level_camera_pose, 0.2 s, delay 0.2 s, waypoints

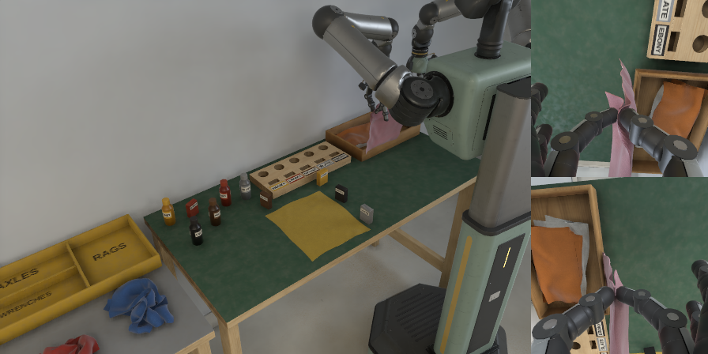R 545 813 1732, -1 100 -1, 57 0 -82, 0, tips 0 -14 144, 23 78 145, 0 3 145, -23 78 145. L 367 818 1608, -1 100 0, -57 0 82, 0, tips 0 9 146, 23 -77 145, 0 -8 148, -23 -78 145. Base. Camera 1083, -3 57 82, 100 6 0
R636703683499600499557500418000t500500500i500500500m500500500r500500500 L592704652499600500443500582000t500500500i500500500m500500500r500500500 B500500500

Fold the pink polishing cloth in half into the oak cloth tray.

R638698686499600500557500418000t500505498m500490495r500501500 L594698656500600499441501581000t500488495i500499500m500517491r500499500 B500499499
